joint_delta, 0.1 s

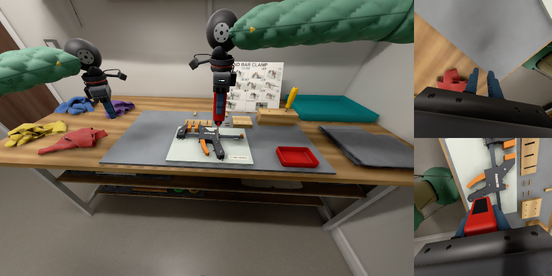R joints 122 32 -100 118 -64 85 -8, 592 -11 215, 0 -1 -100, 100 1 0, 42. L joints 114 73 -99 119 -78 98 -14, 624 420 155, 0 0 -100, -87 -50 0, 21. Torso joints 485. Base. Head 3 38. Camera 146 8 435, 78 4 -63, 5 -100 0

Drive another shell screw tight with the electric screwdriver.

R496500498503495496502490 B500500500
